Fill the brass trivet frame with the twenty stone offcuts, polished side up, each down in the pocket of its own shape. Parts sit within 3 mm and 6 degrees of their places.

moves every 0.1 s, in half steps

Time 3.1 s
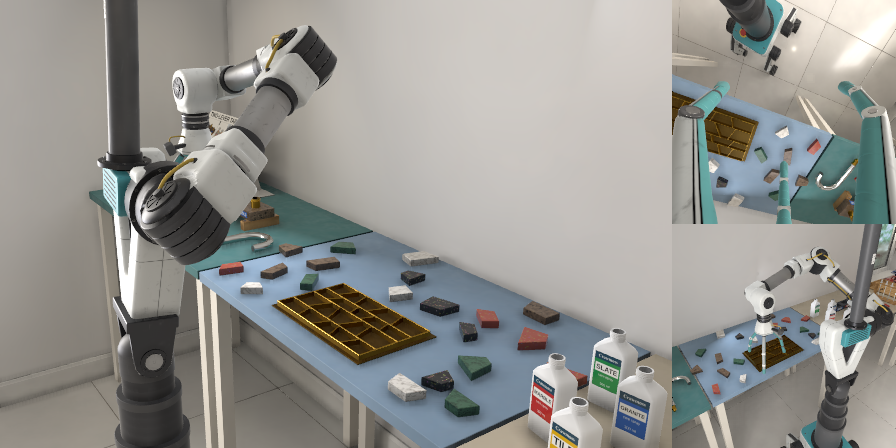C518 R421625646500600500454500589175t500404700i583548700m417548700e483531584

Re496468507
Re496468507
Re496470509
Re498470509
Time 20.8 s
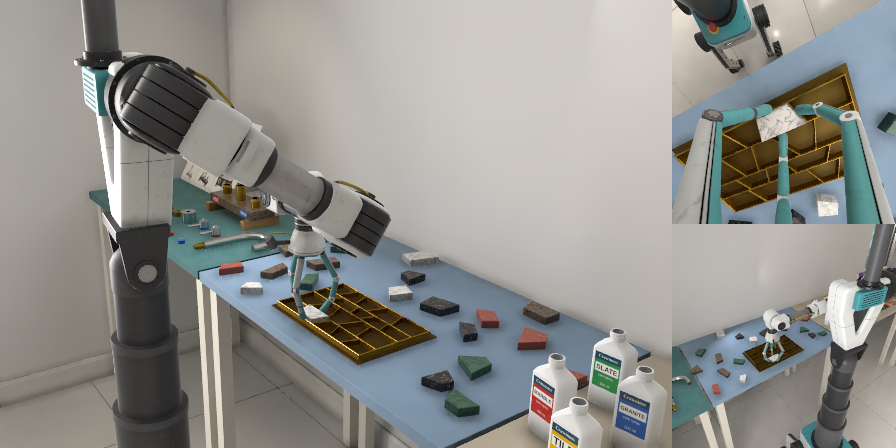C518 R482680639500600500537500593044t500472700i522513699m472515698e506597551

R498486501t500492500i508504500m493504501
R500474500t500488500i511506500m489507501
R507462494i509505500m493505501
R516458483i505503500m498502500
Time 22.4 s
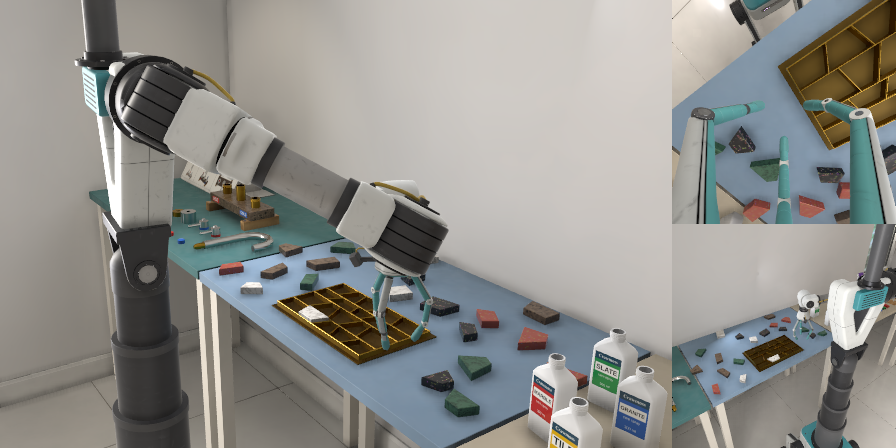C518 R531671588500600500546500589068t500460700i535520699m465520700e523583498

R605506388500506500500
R593510398500506500500
R569512423499506498500
R542512452
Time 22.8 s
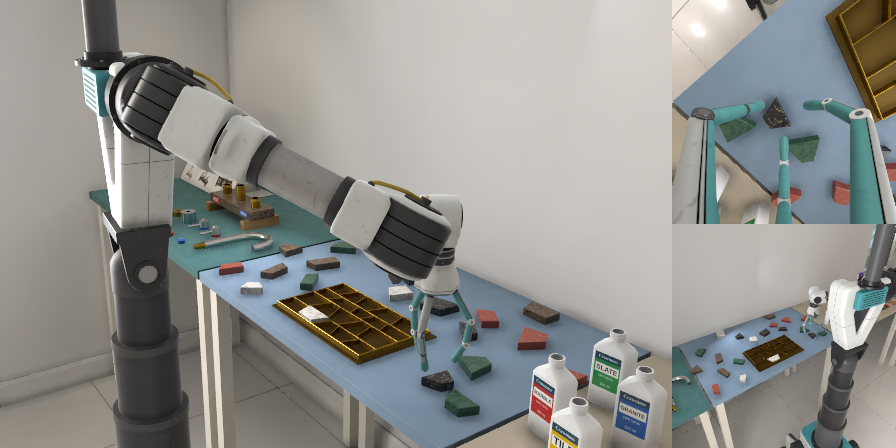C518 R547673571500600500549500587068t500460700i535520699m465520700e521579484

R519510480
R505508494
hold
hold
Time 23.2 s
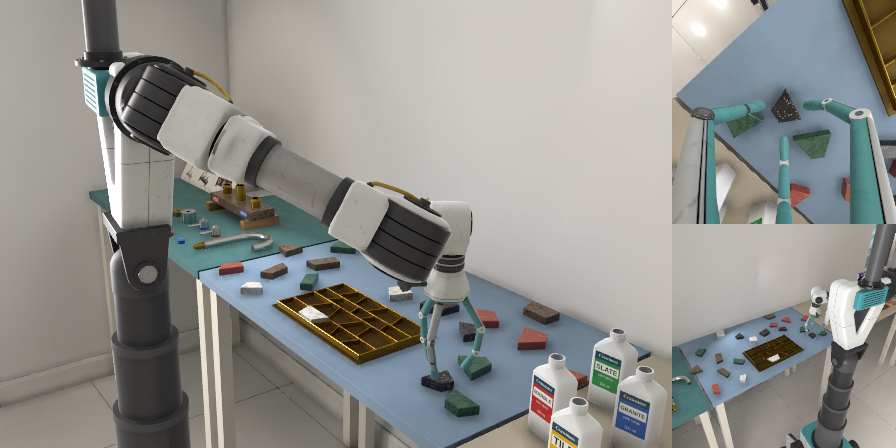C518 R551675567500600500550500587068t500460700i535520699m465520700e521579483

R496498501500500500500
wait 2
R498508501t500503500i498499500m503498500
R498516501t500505500i496497500m504497500
R496528501t500505500m505497500
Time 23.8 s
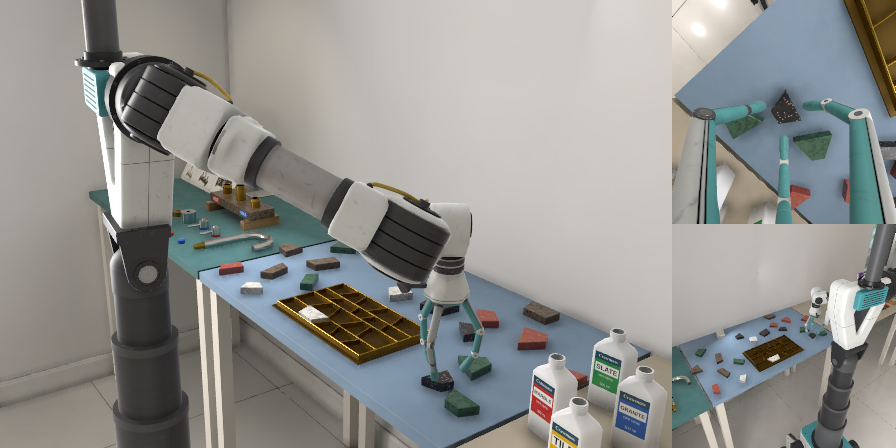C518 R551676567500600500550500587062t500463700i533519699m467519700e521580484

R497530503t500505500i496498500m505497500
R498526501t500505500i496498500m505497500
R498518501t500505500i496498500m505497500
Rt500505500i496497500m505497500
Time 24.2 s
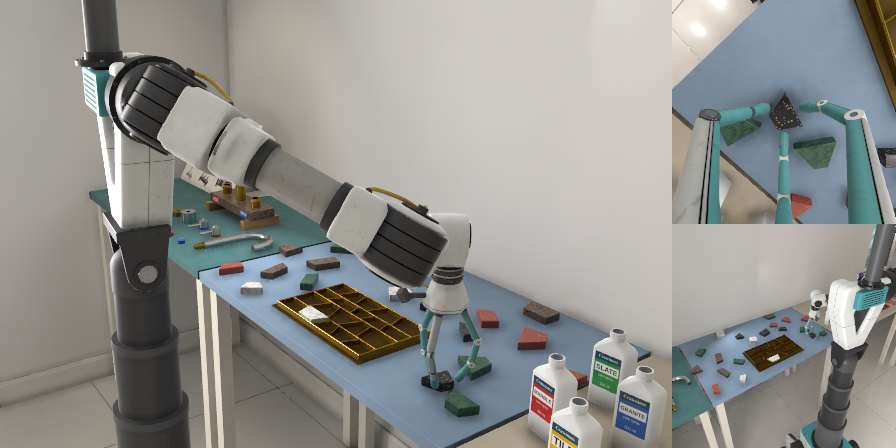C518 R551681567500600500550500587051t500469700i529516700m473516700e520582485

Rt500505500i496497500m505497500
Rt500505500i496498500m505497500
Rt500505500i495498500m505497500
Rt500500499i496498500m500500499
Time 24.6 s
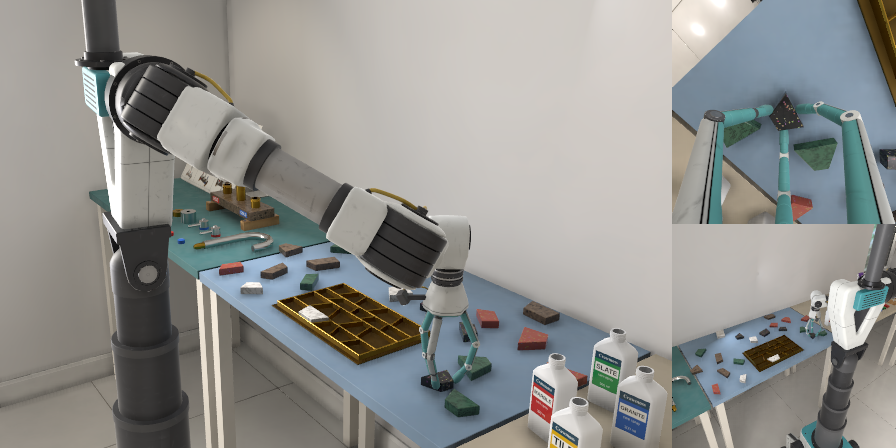C518 R551682567500600500550500587039t500474700i523513700m477513700e520582485

Rt500502500i498499500m503498499
Rt500508498i493496498m510494497
Rt500512497i489494496m515491496
Ri489493496
Rm513491496
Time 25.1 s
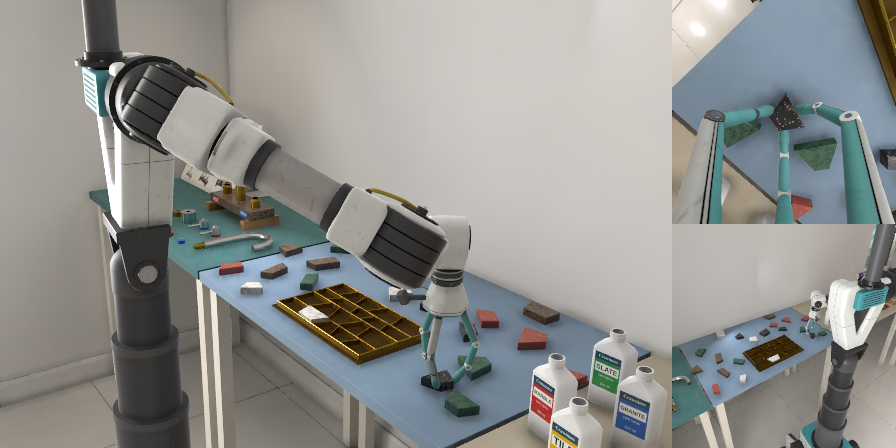C518 R551682567500600500550500587037t500476699i522513699m479513700e520582485

Rt500509498
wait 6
R498480501
R497462503
R492444509500496500500e510472493
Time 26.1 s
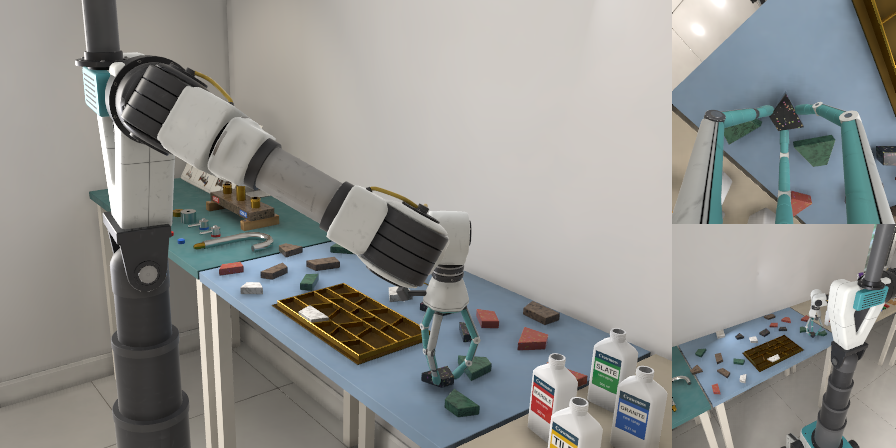C518 R551678567500600500550500587037t500476699i522513699m479513700e520582484

R480438518500486500500
R457446544500464500500t500511497i487493496m514489495
R431458570500442500500t500512497i485492496m515488495
R407474594498422501500t500514496i484491495m517488494
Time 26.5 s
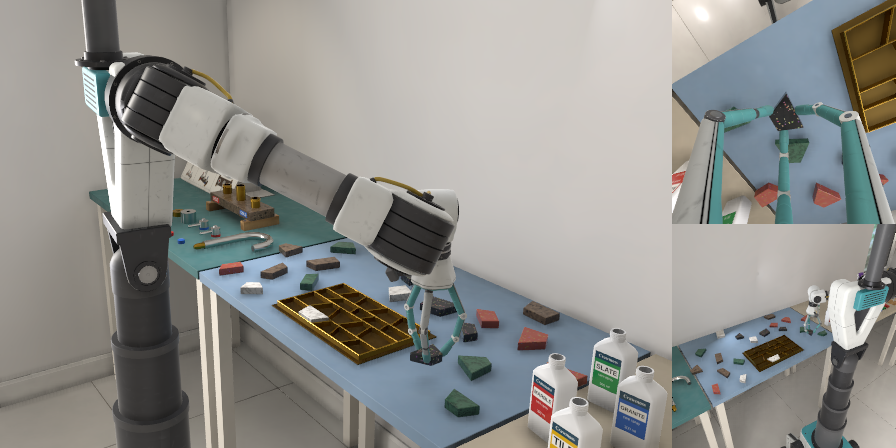C518 R545671573500600500535500594036t500476699i521513699m478512700e523578486

R395486606498410501500
R389494614498406501500m518488494e515510594
R388498614501404502500e513508600
R388498614501404502500e508506606
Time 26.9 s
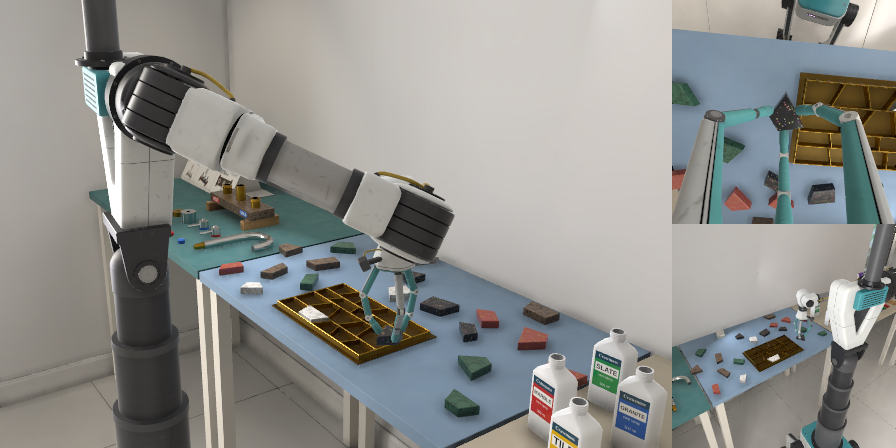C518 R528669591500600499482501598036t500476699i521513699m478512700e525580502

R388498614501404502500e503504612
R388500614500404500500e497504618
R387504612502404499500e492502621
R394508606502408499500
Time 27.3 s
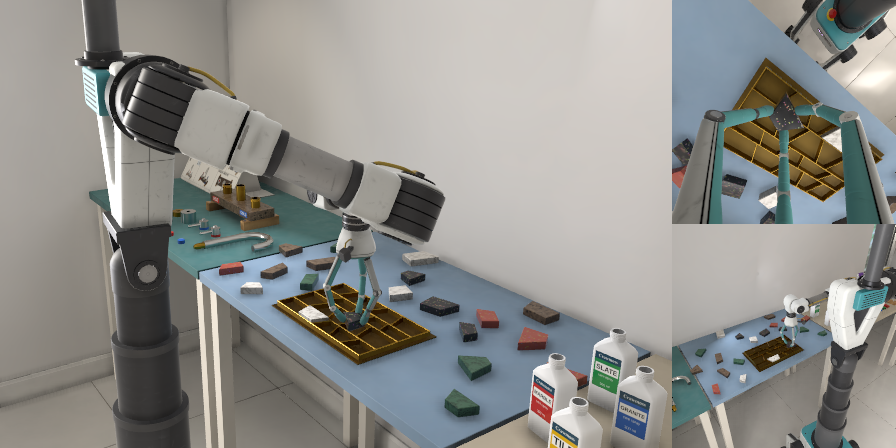C518 R509670611500600499432500573036t500476699i521513699m478512700e525581523

R403512595502418501500
R429514571500440500500
R455514545500462500500
R477512521500482500500
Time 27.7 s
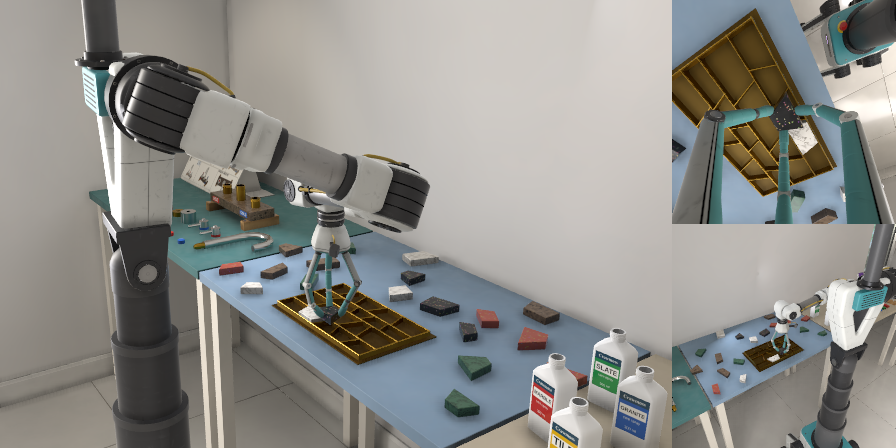C518 R495673625500600499408500540036t500476699i521513699m478512700e522582539

R492510507
hold
Ri485489495
hold
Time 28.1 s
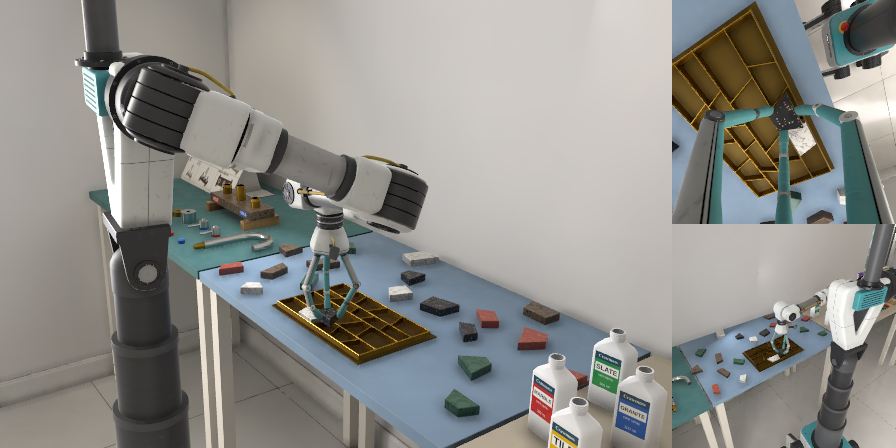C518 R495674625500600500408500538036t500476699i521512699m479512700e521582540

hold
hold
R496500499500496500500
R493504498500494500500
R493508498
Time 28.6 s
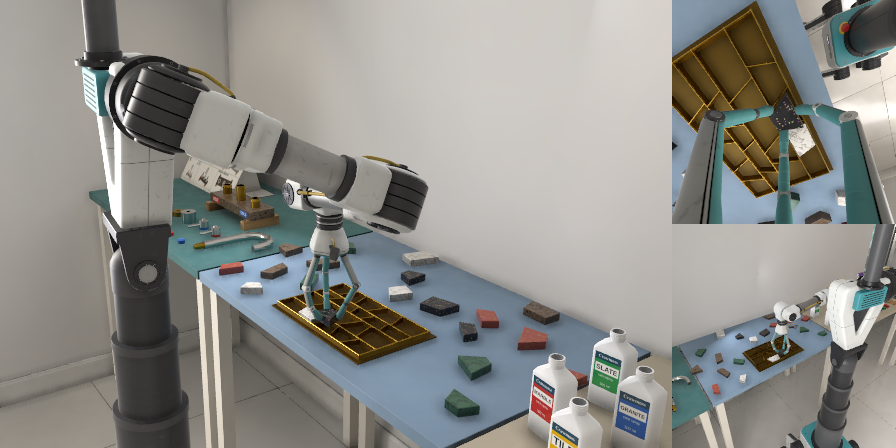C518 R494675625499600500407500536036t500476699i521512699m479512700e521582539

R496508499
R498508501
R498508501
R498510501
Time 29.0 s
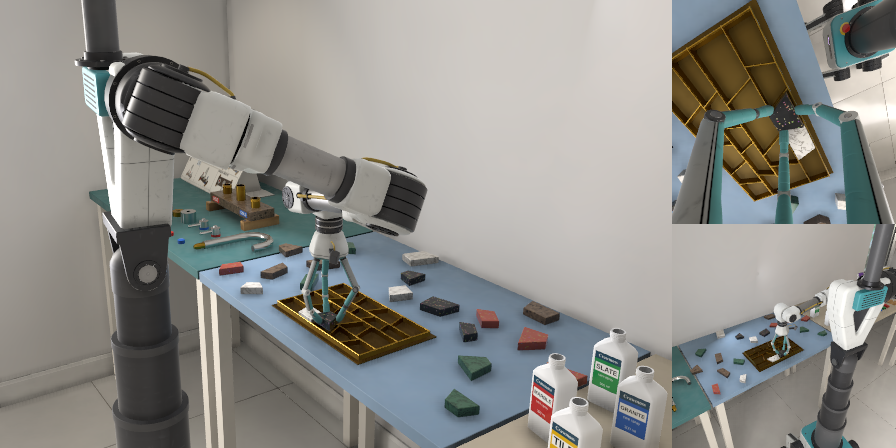C518 R494676625499600500407500536036t500476699i521512699m479512700e521583539

R498508501
hold
hold
R496500501
hold
